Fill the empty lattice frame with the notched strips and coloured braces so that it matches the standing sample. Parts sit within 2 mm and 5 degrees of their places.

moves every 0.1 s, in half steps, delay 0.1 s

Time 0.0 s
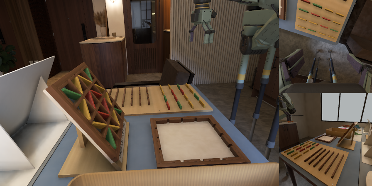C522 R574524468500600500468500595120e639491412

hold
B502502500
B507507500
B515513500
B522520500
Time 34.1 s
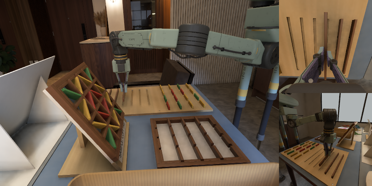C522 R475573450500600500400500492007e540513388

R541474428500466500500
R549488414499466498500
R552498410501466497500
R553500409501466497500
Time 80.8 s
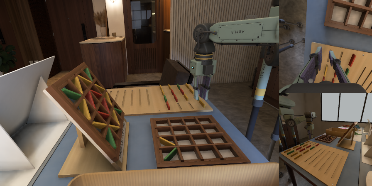C522 R561571412499600500402499482021e613509339

R522522529502520499500
R512520516502516499500
R505516509
R499510503500502500500
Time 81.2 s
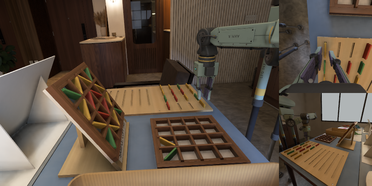C522 R566575419500600500400500496021e609511340

hold
hold
hold
R502514499
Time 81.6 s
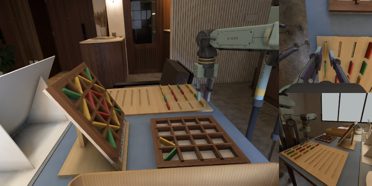C522 R566577420500600500400500497021e608511340

R502526499
R500526500500502500500
R500518500500502500479
R500508500
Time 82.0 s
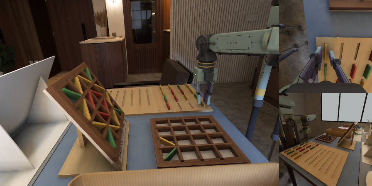C522 R566581420500600500400500498021e608513340

R500504500
hold
hold
R500476500
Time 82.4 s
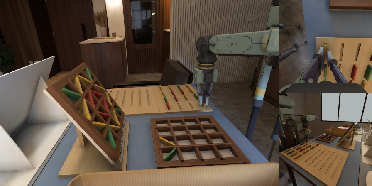C522 R566582420500600500400500498007e607514340

R499452498
R489442488501510502500
R476448475500520500500
R458460455500524500500
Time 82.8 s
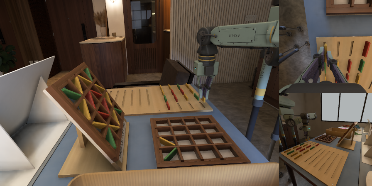C522 R565573418499600500400499503006e609511340

R443474441500524500500
R435490431500524500500
R434498430498524501500
R433500428498524501500
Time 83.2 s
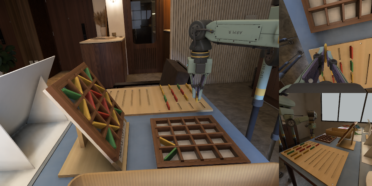C522 R552568405500600501402500521006e612513338

R431500429498524501500
R430502427498524501500
R430502427498524501500
R433500428498524501500
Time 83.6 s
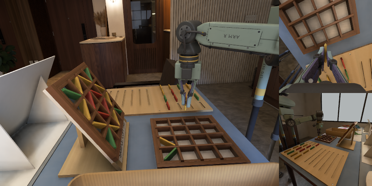C522 R538568390501600501408500538006e611517337

R431500429498524501500
R432504431499524503500
R436510433499524503500
R448514447498524501500
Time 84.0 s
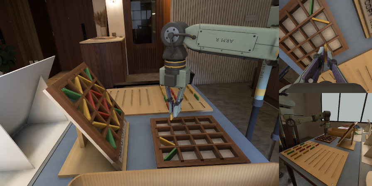C522 R522569373501600501417500556006e605520340

R461516460498524501500
R474518476497520502500
R485518486498516501500
R494514494498510501500
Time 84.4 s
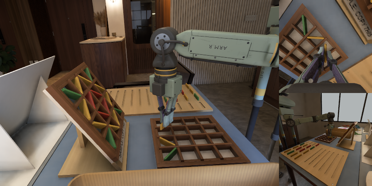C522 R516572367501600500426500567006e602521341

R497512499
R500508500
R500504500
R500502500
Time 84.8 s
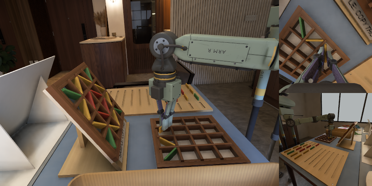C522 R516574366500600500428501569006e602522341

hold
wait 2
R501502502
R501504502501502502500
R500508500
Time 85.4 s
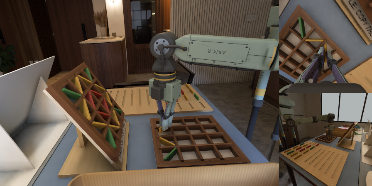C522 R516575366500600500428500569006e602523341

R500510500
R500512500
R500514500
R500512500
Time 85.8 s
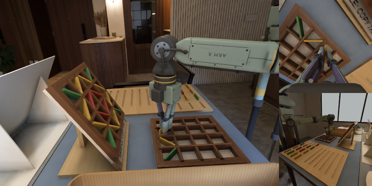C522 R516577366500600500428500570006e602524341

R500508500
R500504500
hold
hold
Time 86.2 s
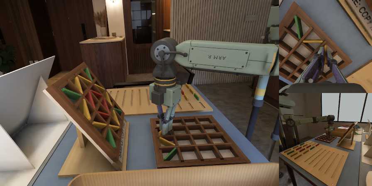C522 R516578366500600500428500570006e602525340

hold
R500498500500500500515
hold
hold
hold
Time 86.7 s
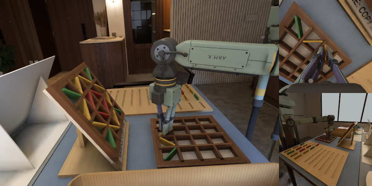C522 R516578366500600500428500570013e602525340

hold
hold
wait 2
R500488500
R499474503500498500500
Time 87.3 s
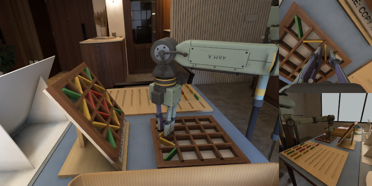C522 R516578366500600500428500570021e602525340

R502468515500490500500
R506472534500480500500
R509478559500476500500
R512486581500476500500
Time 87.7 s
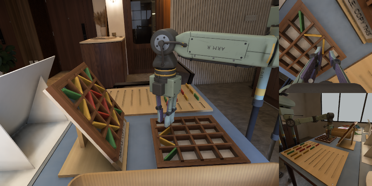C522 R516572371499600500422500562021e602521341

R515494593502476499500
R515498593502476499500
R514500596500476500500
R516500595499476498500
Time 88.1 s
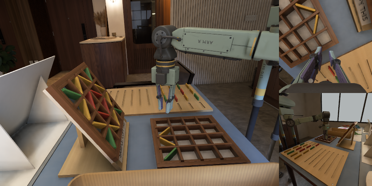C522 R519570391499600500412499547021e597519344

R517500597502476499500
R514500596502476499500
R514500596502476499500
R514502596500476500500e458498536
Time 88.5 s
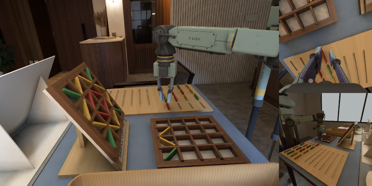C522 R523570412500600500405500530021e590516350

R515504593500476500500
R514508587502476499500
R511512575503476501500
R510516557501476502500
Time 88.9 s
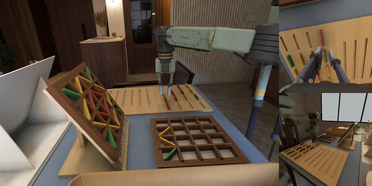C522 R526572431500600500401500513021e581515358

R507520535500480500500
R502520520502484499500
R501516509502490499500
R501510502
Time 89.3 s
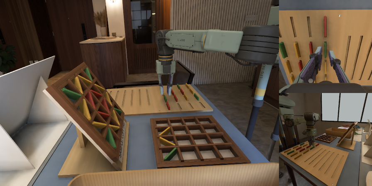C522 R527576439500600500400500498021e577516363

hold
R499502498
hold
hold
R500514500
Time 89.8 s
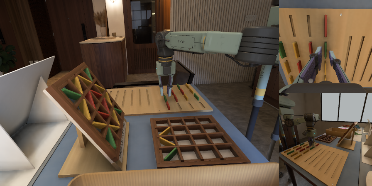C522 R527577438500600500400500498021e576517363

R500526500
R500526500
R500516500501500502479
R500510500
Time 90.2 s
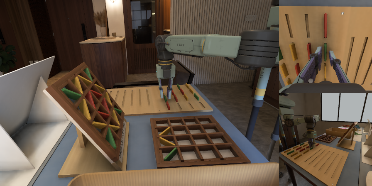C522 R527581438500600500400500498021e576518363

hold
R500502500
hold
hold
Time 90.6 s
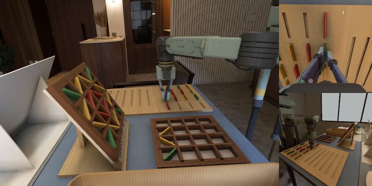C522 R527582438500600501400500498007e576519362

R500476500
R501452497500498500500
R498440485500488500500
R493446467499478498500
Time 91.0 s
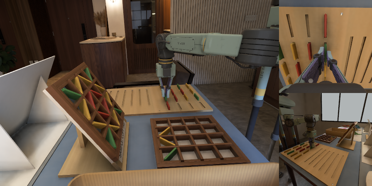C522 R527577438500600501400500497006e577517362

R487462443499474498500
R484478421500474500500
R484488410500472500500
R483496411500472500500
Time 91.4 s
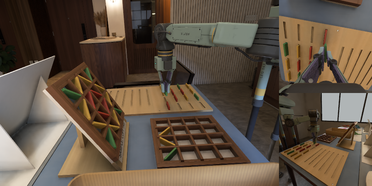C522 R524569427500600500402500480006e583512357

R481500412498472501500
R482502409498472501500
R483500411500474500500
R484500412500474500500
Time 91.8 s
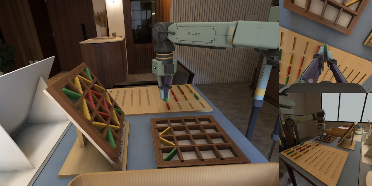C522 R521568407499600500409500460006e591512350

R483504411499472498500
R483508415497472499500
R486512427498472501500
R488516444498474501500
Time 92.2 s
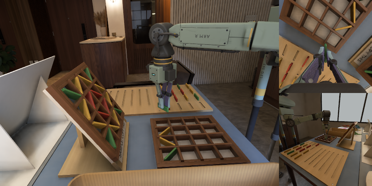C522 R517569386500600500420500440006e598513345

R493518465500478500500
R495518480500482500500
R498514492
R499510498498498501500
